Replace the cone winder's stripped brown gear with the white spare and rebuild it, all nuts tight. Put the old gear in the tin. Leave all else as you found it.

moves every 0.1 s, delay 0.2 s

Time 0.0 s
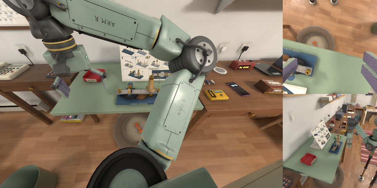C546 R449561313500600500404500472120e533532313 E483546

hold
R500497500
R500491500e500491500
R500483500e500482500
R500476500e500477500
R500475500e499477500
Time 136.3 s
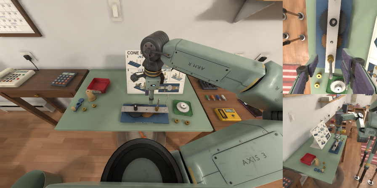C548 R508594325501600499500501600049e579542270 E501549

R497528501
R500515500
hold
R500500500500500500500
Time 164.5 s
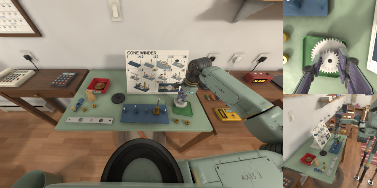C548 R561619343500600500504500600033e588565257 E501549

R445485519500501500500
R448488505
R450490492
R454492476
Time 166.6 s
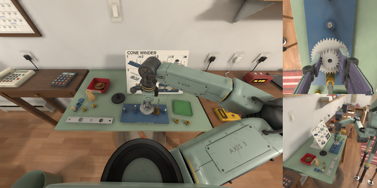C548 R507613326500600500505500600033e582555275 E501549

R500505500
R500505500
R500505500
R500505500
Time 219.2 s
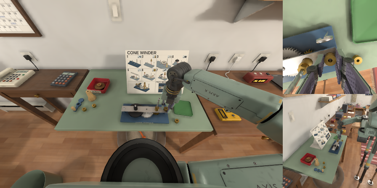C548 R535617325500600500595500468022e584547249 E501549

hold
hold
R500500500500506500500
R500500500500511500500
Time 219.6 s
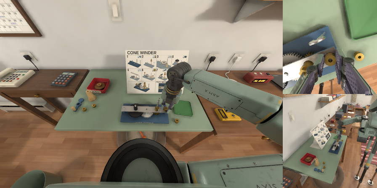C548 R535617325500600500590500457022e584548249 E501549

R500500499500509500500
hold
hold
R500500500500501500511
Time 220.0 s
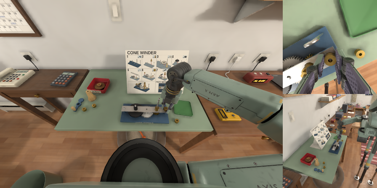C548 R535617325500600500585500448022e584547249 E501549

hold
hold
hold
hold
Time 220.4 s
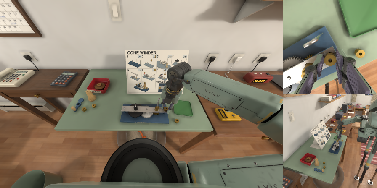C548 R535617325500600500585500447029e584547249 E501549

hold
R500488500
R500475500e501503499
R499465501500499500500e503507501
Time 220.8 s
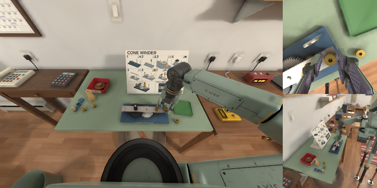C548 R535616325500600500585500447033e584547249 E501549

R496460503500497501500e499498505
R490457506499493500500e495487513
R482458511499489500500e492483522
R472463516500484500500
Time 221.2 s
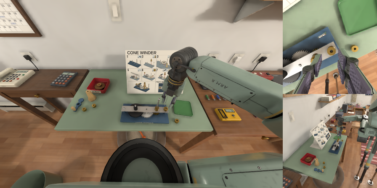C548 R534601326499600501587501450033e583547249 E501549

R464470520500478500500
R457477522500474500500
R454486522500472500500
R451493520500471500500
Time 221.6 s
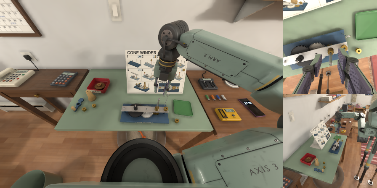C548 R521585333500600500597500475033e579540262 E501549

R451497518500471500500
R450501516500471501500
R449505514500471501500
R450509512501471501500
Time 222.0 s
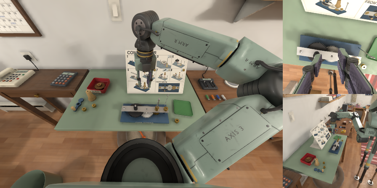C548 R500582342500600500598500519033e571537284 E501549

R449511509501470501500
R448513507500470501500
R449515505500471500500
R449517502501471500500
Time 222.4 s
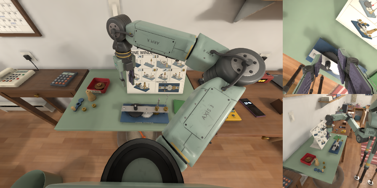C548 R478586346500600499581501559033e559540304 E501549

R450518499501472501500
R449520497501472501500
R450522496501472501500
R452524494500473501500
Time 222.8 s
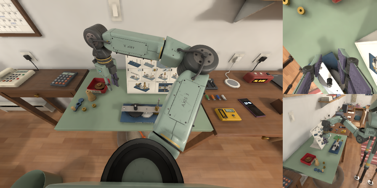C548 R456594347500600499549501587033e543544319 E501549

R453526492500474501500
R453529490501474501500
R456531489501476501500
R464533490500480501500
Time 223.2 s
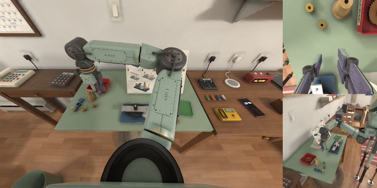C548 R434604344500600499510501600033e526550330 E501549

R471534491500484501500
R483530495501491501500
R493522498501496501500
R499511500
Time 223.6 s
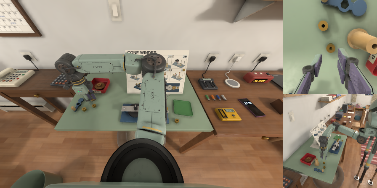C548 R420618340500600499482501598033e511558335 E501549

R500504500
hold
hold
R501508501
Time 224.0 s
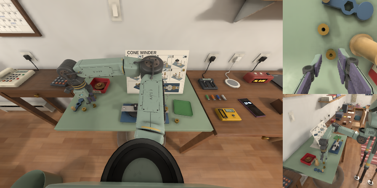C548 R419623340499600500480500598033e509561336 E501549

R501515502e499511502
R501517502500500499500
R500513500
R500508499
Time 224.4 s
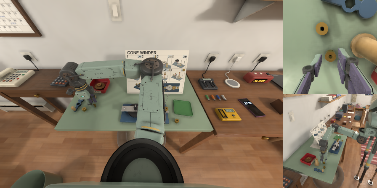C548 R419627340500600500480500598033e510563337 E501549

R500503500
hold
R500499500500500500484
hold
R499500500
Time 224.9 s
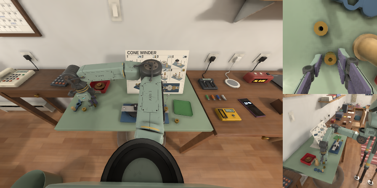C548 R419630340500600500480500598033e509565337 E501549

hold
hold
hold
R500500500500500500493
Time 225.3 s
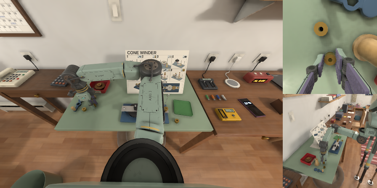C548 R419630340500600500480500598023e509565337 E501549

R500500500500500500504
hold
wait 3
R502491500500499500500
R505482499500495500500
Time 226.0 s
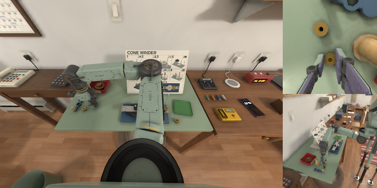C548 R419630340500600500480500598022e509565337 E501549

R512477497500486500500
R520477496499476500500
R527479495499467500500
R532481493500461500500
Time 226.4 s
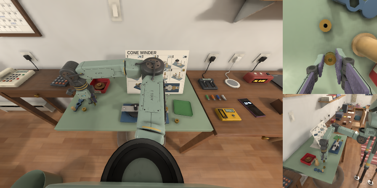C548 R422623340500600500470500595022e512562336 E501549

R533483492500459500500
R534486492500458499500
R534488492499457499500
R534490492499458499500
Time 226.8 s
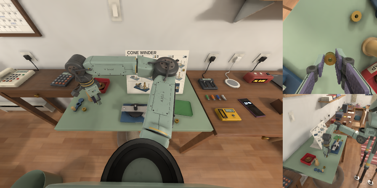C548 R434615337499600500425499566022e525561333 E501549

R535491492500458499500e532505487
R535492492500457500500e533498483
R534494492499457499500e532493481
R534495492499457499500e532491478
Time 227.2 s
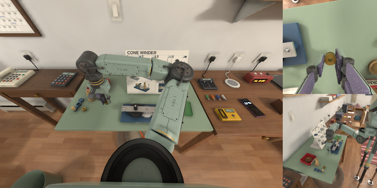C549 R449610333500600500400500508022e539563328 E501549

R534497493500457499500e531501479
R533498493500460500500e530498476
R527502494499467500500e525498479
R519505495500476499500
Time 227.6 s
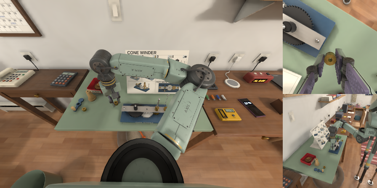C548 R464608330500600500415500447022e553561319 E501549

R510508498500486499500
R504510499500494500500
R501507500
R500502500500500500500
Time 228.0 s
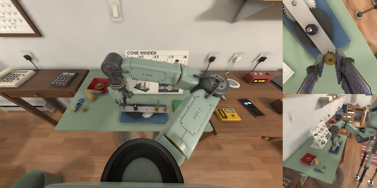C548 R473610328500600500441500419022e561563312 E501549

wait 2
R500500500
R500502500
R500503500
R500504500
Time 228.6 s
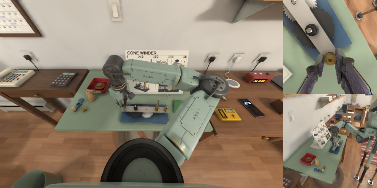C548 R473612328500600500442500419022e561565312 E501549

R500504500
R500503500
R500502500500503500500
R500502500500520500500
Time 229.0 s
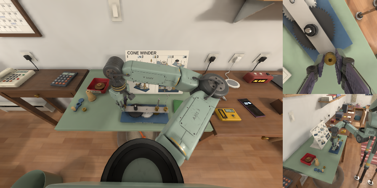C548 R473614328500600500442500419022e561565312 E501549

R500502500500538500500
R500501499500546500500
R500501499500547500500
R500501500500547500500
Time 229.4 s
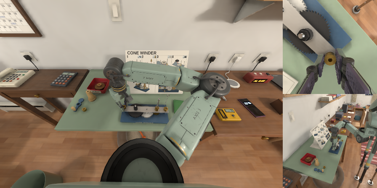C548 R473615328500600500421500438022e562563311 E501549

R500501500500547500500
R500501500500547500500
R500501500500548500500
R500501500500547500500
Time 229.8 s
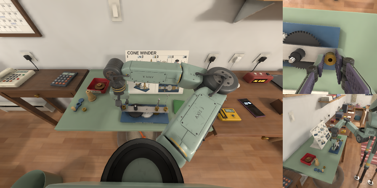C548 R473615327500600500400500504022e562556309 E501549

R500501500500547500500
R500501500500547500500
R500502500500548500500
R500502500500548500500
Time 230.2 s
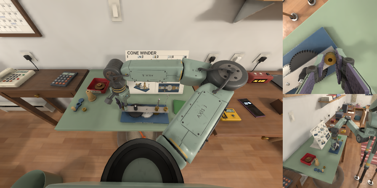C548 R473616327500600499427500568022e561549307 E501549

R500501500500547500500
R500501500500547499500
R500501500500547499500
R500501500500547500500
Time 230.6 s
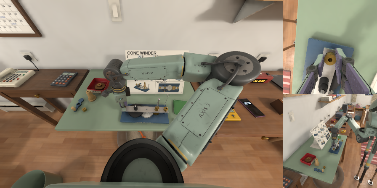C548 R473616327500600499490501600022e560541304 E501549

R500502500500547500500
R500501500500548499500
R500501500500548499500
R500501500500547499500
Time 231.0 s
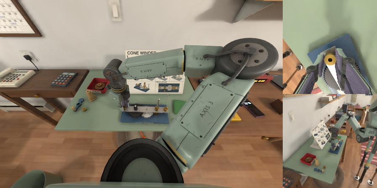C548 R473616327499600500557501582022e556532301 E501549

R500502500500546500500
R500501500500547500500
R500501500500548500500
R500501500500547500500
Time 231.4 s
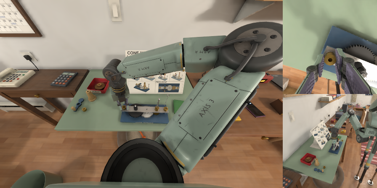C548 R473616327500600500597500526022e553526298 E501549

R500501500500548499500
R500501500500547499500
R500501500500547500500
R500501500500548500500
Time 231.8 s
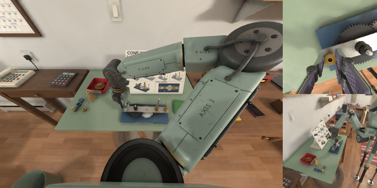C548 R473616327500600500590500456022e553526298 E501549

R500501500500548500500
R500501500500542500500
R500501500500524500500
hold
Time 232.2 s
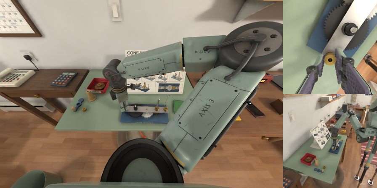C548 R473616328500600500540500408022e553525298 E501549

hold
R500501500500499500511e505512505
R500501500500495500500e510521509
R500501500500479500500e512527512
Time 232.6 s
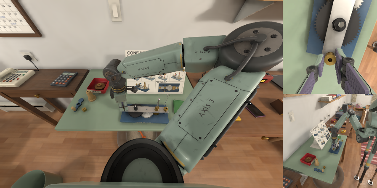C548 R473616328500600500519500402022e553526298 E501549

R500500500500461500500
R500501500500450500500
R500500500500445500500
R500500500500441500500e506527510
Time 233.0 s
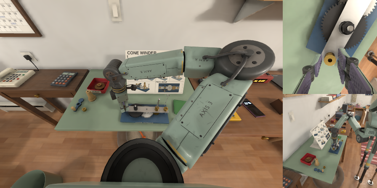C548 R473616327500600500548500412033e558536302 E501549

R500500500500441500500
R499500500500441500500
R500500500500442500500
R500500500500441500500
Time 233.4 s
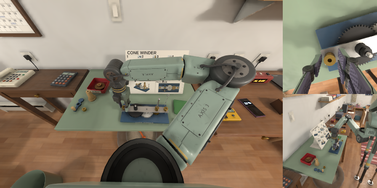C548 R473616327500600500598500479033e561546306 E501549

R500500500500440500500
R500500500500442500500e500514505
R500500500500441500500
R500500500500442500500
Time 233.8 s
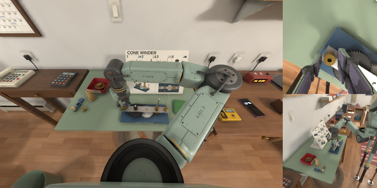C548 R473616327500600500579500561033e562556309 E501549

R500500500500440500500
R500500500500440500500
R500500499500441500500
R500501499500442500500
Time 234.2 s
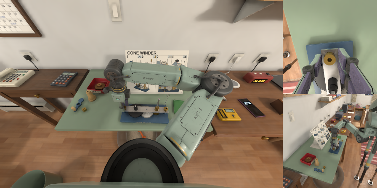C548 R473616327500600500503500600033e562563311 E501549

R500501500500440500500e498510503
R500500500500441500500e501496499
R500499500500441500500e499492499
R500499500500442500500
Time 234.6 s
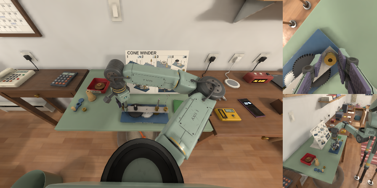C548 R473616327500600499425500566033e561569313 E501549

R500500500500440500500e500495499
R500500500500442500500
R500500500500442500500
R500501500500442501500
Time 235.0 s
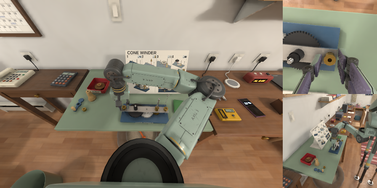C549 R473616327500600499401500483033e561567312 E501549

R500500501500441500483
R500500500500456500500
R500500500500481500500
hold
